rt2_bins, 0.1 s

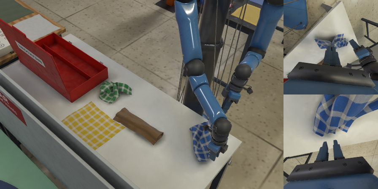R 578 -38 54, 3 4 -100, -72 69 0, 20. L 382 18 171, 29 -26 -92, 96 2 29, 2. Base. Camera 1374 -416 1305, -69 1 -72, -1 100 3

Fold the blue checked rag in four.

0 128 127 128 129 127 128 199 128 128 128 128 127 127 255 128 128 128
